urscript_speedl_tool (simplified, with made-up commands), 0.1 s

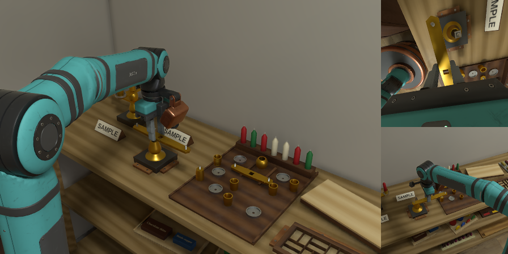R -111 633 1033, 1 100 0, 65 0 76, 28. Camera 782, -1 51 86, 100 2 0

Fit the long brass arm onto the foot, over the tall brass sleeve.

speedl(in_tool([0.178, 0.025, -0.068, 0.00, 0.00, 0.00]), a=5)
rq_move(253)
